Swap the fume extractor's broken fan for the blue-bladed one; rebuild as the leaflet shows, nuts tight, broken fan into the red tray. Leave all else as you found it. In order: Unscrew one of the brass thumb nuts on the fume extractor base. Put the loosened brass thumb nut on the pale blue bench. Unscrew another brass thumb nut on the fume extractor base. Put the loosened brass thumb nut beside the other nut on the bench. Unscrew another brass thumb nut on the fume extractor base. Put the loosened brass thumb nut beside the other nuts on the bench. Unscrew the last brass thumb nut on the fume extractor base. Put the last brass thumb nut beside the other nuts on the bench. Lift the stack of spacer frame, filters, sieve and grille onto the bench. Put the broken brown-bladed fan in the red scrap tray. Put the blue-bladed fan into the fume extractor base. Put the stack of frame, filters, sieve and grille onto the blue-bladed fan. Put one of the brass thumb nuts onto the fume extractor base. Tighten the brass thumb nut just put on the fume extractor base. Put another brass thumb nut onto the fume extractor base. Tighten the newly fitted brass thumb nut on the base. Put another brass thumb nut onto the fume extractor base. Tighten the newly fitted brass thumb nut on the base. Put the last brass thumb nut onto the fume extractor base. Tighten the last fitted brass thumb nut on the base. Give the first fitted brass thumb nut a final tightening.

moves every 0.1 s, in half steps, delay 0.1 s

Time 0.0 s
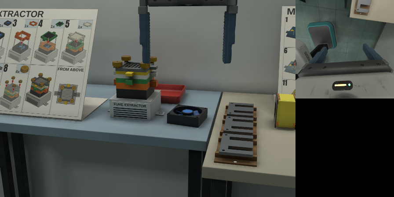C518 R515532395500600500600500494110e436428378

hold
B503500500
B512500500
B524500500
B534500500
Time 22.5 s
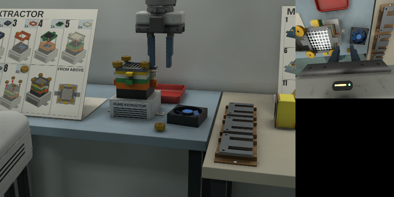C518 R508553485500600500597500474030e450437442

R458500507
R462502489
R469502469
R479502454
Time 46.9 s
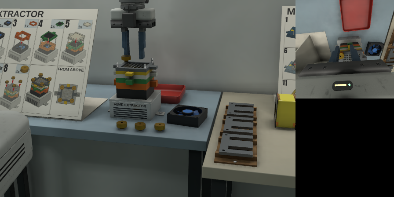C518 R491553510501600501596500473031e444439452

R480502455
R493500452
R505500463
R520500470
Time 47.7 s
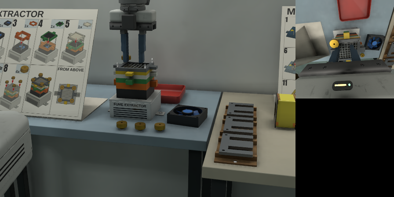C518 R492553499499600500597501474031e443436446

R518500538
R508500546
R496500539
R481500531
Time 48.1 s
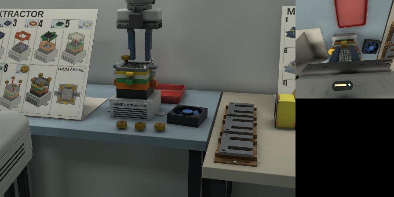C518 R496553505500600500597500474030e446439450

R466502521
R458502507
R463502488
R472502471
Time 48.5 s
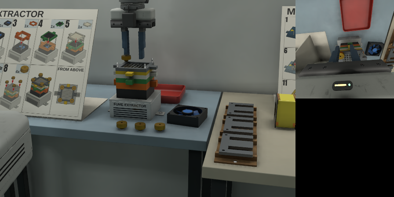C518 R490553510500600501596500473031e443438452

R482502456
R494500454
R505500463
R520500470
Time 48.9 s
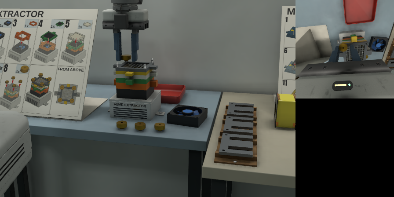C518 R487553502499600500596501474032e441436447

R535500480
R541500495
R532500511
R525500526
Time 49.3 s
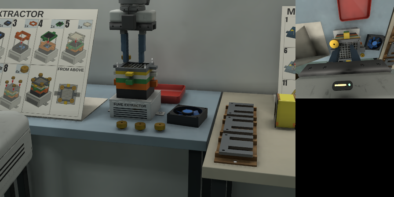C518 R492553499499600500597501474031e443436446

R519500539
R508500546
R496500536
R481500529
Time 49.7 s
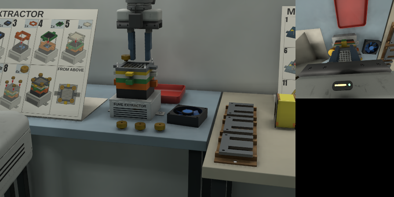C518 R496553506500600500596500474030e446440451

R466500519
R461500503
R466500487
R475500471
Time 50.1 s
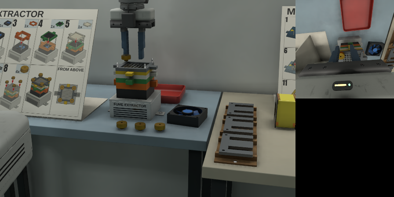C518 R490553509500600501596500473031e443438451

R483500467
R491500482
R493500496
R494500500
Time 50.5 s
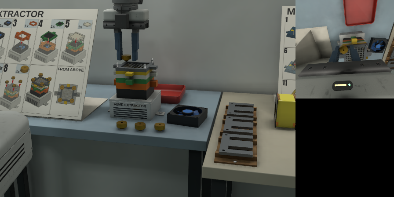C518 R487553505500600500596500473031e441437449

hold
hold
R499500502500500500469
hold
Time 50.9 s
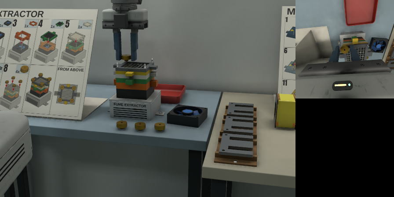C518 R487553505500600500596500474031e441437449

R500500500
hold
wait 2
R500496500
R500490500
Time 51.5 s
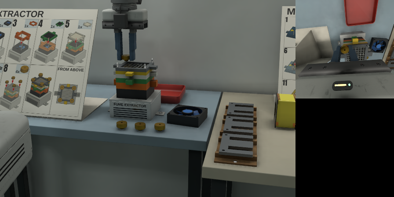C518 R487553505500600500596500474023e441437449

R500488500
hold
hold
R500498500
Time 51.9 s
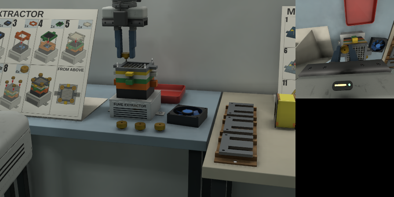C518 R487552505500600500596500474023e441436449

hold
R498490496
R496474489
R490470471
R482482443
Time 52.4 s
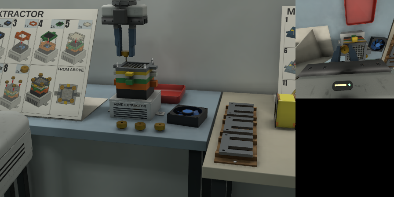C518 R486549505500600500596500474023e439435447

R475498421
R467502402
R465512395
R465526395
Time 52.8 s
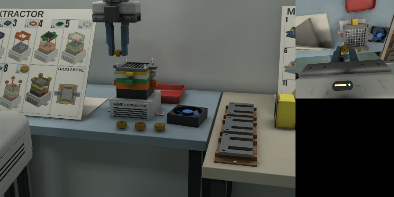C518 R481548490500600501596500474023e433430437

R471550410
R477576434
R485598459
R493610481
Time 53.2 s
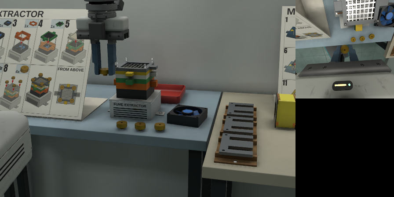C518 R475557471500600501596500473023e432428431

R497606495
R498596499
R500574500
R500550500
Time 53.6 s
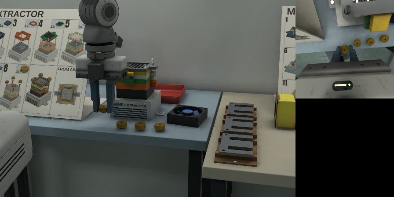C518 R474579469500600500596500473023e446436444

R500526500
R500510500
hold
R500502500
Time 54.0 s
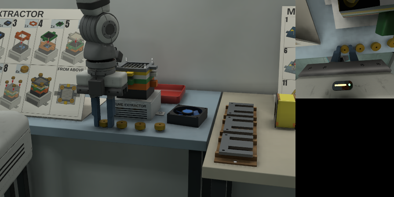C518 R474586469500600500596500473023e451440448

hold
R500502500500500500513
hold
hold
hold
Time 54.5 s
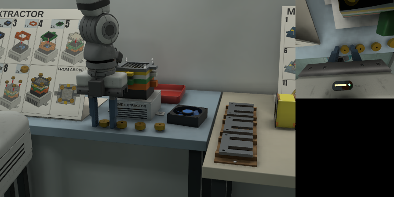C518 R474587469500600500596500473036e451441448

R500488500
R500468500
R500442500500500500540
R500418500500500500540
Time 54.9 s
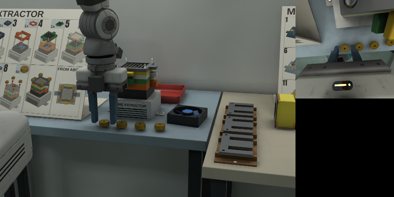C518 R474582469500600500596500473036e449439447

R503402503500500500540
R505396504500500500540
R511400517500500500540
R523410535499500502533
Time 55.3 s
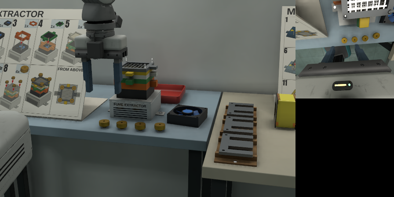C518 R475562470500600500596500473065e436430434

R536428556
R548452574
R554472585500500500500
R557486587
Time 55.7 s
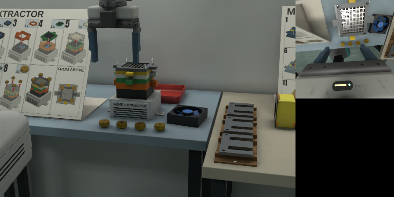C518 R484548484500600500596500474093e434429435

R553498581
R546510570
R533532551
R518556528
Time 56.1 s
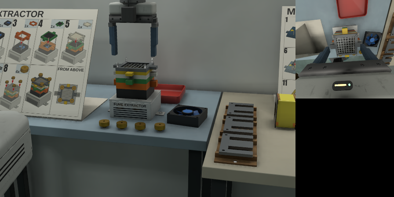C518 R494550499500600500596500474093e443436445

R505572509
R499570502
R498556499
R500538500
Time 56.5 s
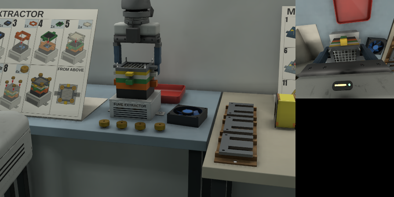C518 R494564500500600500596500474093e449441452

R500522500
hold
R500502500
hold
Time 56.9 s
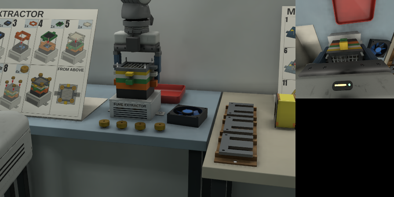C518 R494567500500600500596500474093e450442453

R501500498500500500460
R500500500500500500460
R500500500500500500460
R500498500500500500460
R500498500500500500460
